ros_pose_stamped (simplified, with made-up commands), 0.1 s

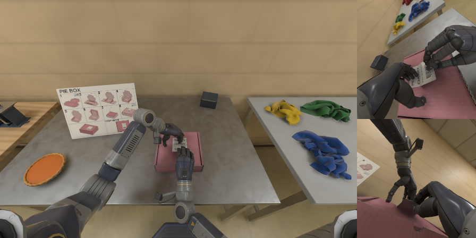R 444 -5 103, 94 6 -34, 35 -8 93, 0, tips 14 41 124, 20 53 125, 4 55 125, -12 51 120, -27 51 110. L 503 31 85, -1 3 -100, -34 94 3, 60, tips 15 -9 124, 21 -84 125, 4 -84 125, -12 -85 121, -27 -87 109. Base. Head 0 45. Camera 112 0 653, 71 0 -71, 0 -100 0
right_pose: {position: {x: 0.4438, y: -0.0051, z: 0.1029}, orientation: {x: 0.591, y: 0.568, z: 0.438, w: 0.370}}
right_gripper: {position: 0.0000}
right_thumb: {thumb_x: 0.0138, thumb_y: 0.0414, thumb_z: 0.1238}
right_index: {index_x: 0.0199, index_y: 0.0530, index_z: 0.1248}
right_middle: {middle_x: 0.0037, middle_y: 0.0546, middle_z: 0.1246}
right_ring: {ring_x: -0.0124, ring_y: 0.0510, ring_z: 0.1204}
right_little: {little_x: -0.0274, little_y: 0.0513, little_z: 0.1096}
left_pose: {position: {x: 0.5032, y: 0.0309, z: 0.0851}, orientation: {x: 0.170, y: -0.985, z: -0.017, w: 0.001}}
left_gripper: {position: 0.0596}
left_thumb: {thumb_x: 0.0151, thumb_y: -0.0089, thumb_z: 0.1244}
left_index: {index_x: 0.0208, index_y: -0.0836, index_z: 0.1253}
left_middle: {middle_x: 0.0041, middle_y: -0.0836, middle_z: 0.1248}
left_ring: {ring_x: -0.0121, ring_y: -0.0854, ring_z: 0.1212}
left_little: {little_x: -0.0274, little_y: -0.0872, little_z: 0.1089}
base: {forward: 0.0000, left: 0.0000, turn_left: 0.000}
head: {pan: 0.000, tilt: 0.785}

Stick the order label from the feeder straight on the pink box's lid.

right_pose: {position: {x: 0.4438, y: -0.0049, z: 0.1028}, orientation: {x: 0.591, y: 0.568, z: 0.438, w: 0.369}}
right_gripper: {position: 0.0026}
right_thumb: {thumb_x: 0.0138, thumb_y: 0.0384, thumb_z: 0.1238}
right_index: {index_x: 0.0199, index_y: 0.0570, index_z: 0.1248}
right_middle: {middle_x: 0.0037, middle_y: 0.0576, middle_z: 0.1246}
right_ring: {ring_x: -0.0124, ring_y: 0.0550, ring_z: 0.1204}
right_little: {little_x: -0.0274, little_y: 0.0553, little_z: 0.1096}
left_pose: {position: {x: 0.5021, y: 0.0322, z: 0.0787}, orientation: {x: 0.170, y: -0.985, z: -0.027, w: 0.005}}
left_gripper: {position: 0.0617}
left_thumb: {thumb_x: 0.0145, thumb_y: -0.0089, thumb_z: 0.1244}
left_index: {index_x: 0.0215, index_y: -0.0853, index_z: 0.1255}
left_middle: {middle_x: 0.0033, middle_y: -0.0863, middle_z: 0.1258}
left_ring: {ring_x: -0.0123, ring_y: -0.0860, ring_z: 0.1212}
left_little: {little_x: -0.0266, little_y: -0.0878, little_z: 0.1088}
base: {forward: -0.0001, left: 0.0000, turn_left: 0.000}
